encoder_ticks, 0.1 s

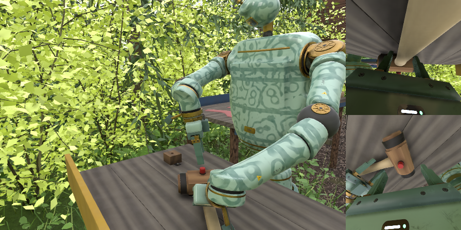R joints 77 -4 -76 65 112 -113 140, 468 86 935, -13 11 -98, -60 -80 -1, 89. L joints 64 28 -69 40 148 -103 92, 520 191 835, -29 -70 -65, 88 -47 12, 53. Torso joints 344. Base. Camera 895 684 1234, -47 -86 -22, -87 49 -4
2921,1999,1186,2792,3324,764,3644,89,2774,2363,1258,2508,3735,873,3096,53,344,0,0,2048

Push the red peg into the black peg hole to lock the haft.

2956,2058,1182,2904,3397,724,3725,89,2774,2387,1290,2570,3717,858,3155,77,344,0,0,2048
